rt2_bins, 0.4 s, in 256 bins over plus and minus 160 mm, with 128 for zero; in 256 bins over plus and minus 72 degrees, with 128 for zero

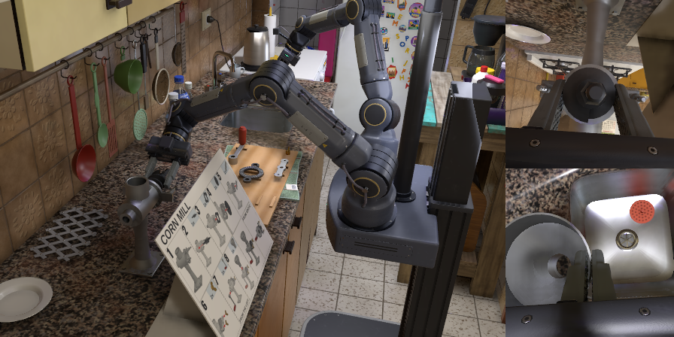R 477 -525 209, 50 7 -86, 1 -100 -8, 4. L 592 334 178, 2 87 -50, -100 1 -3, 47. Base. Camera 68 1459 853, 21 -86 -46, -97 -25 3

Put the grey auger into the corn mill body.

0 128 128 128 128 128 128 255 127 130 128 128 128 129 177 128 128 128
